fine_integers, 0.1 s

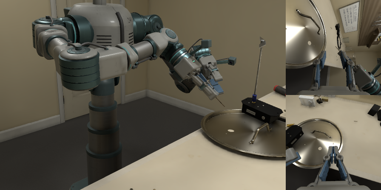R 510 42 138, 74 19 -64, 31 -95 8, 1. L 466 142 137, 78 -56 -29, 6 -39 92, 44. Base. Camera 964 -669 414, -69 65 -33, 68 73 2
50955,4197,13798,-27463,-4862,-13024,74,46562,14210,13716,18458,6385,8374,4398,0,0,0

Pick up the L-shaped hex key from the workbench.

49373,8826,12763,-26671,-5352,-10433,0,45187,18512,14546,19839,3076,11097,4400,-3,-3,0
